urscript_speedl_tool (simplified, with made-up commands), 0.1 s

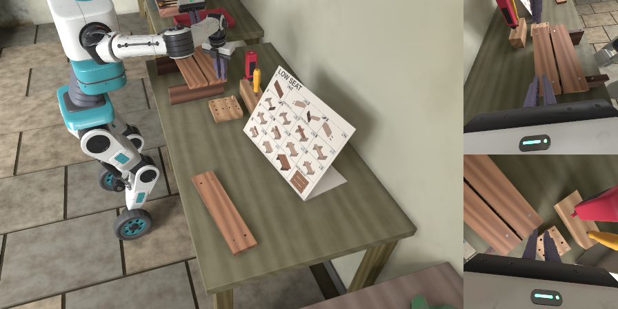R -42 867 1367, 7 99 14, 88 0 -47, 16. L -156 829 1683, 26 71 -66, -93 0 -37, 9. Base. Camera 998, 0 70 71, 100 0 0

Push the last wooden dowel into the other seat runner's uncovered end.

right: speedl(in_tool([-0.052, 0.126, 0.141, 0.01, 0.06, 0.00]), a=5)
right: rq_move(223)
left: speedl(in_tool([0.000, 0.000, 0.000, 0.00, 0.00, 0.00]), a=5)
left: rq_move(236)
set_base([0.000, 0.000, 0.00])
